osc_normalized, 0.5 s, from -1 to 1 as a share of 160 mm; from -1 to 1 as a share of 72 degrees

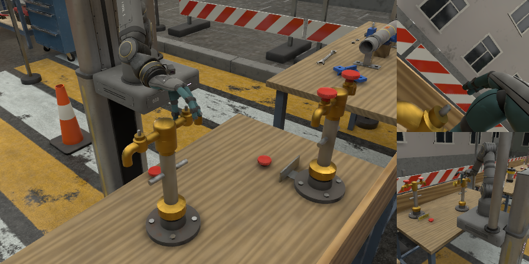R 520 -245 332, 53 -10 -84, 83 -14 54, 81, tips 12 -12 102, 18 89 104, 4 90 106. Base. Camera 1018 -743 727, -58 62 -53, 74 67 -3

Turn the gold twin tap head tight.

[-0.145, -0.051, 0.057, -0.006, -0.005, 0.107, -0.84, -0.038, -0.046, -0.012, 0.000, -0.069, 0.007, 0.000, -0.092, 0.000, 0.000, 0.000, 0.000]
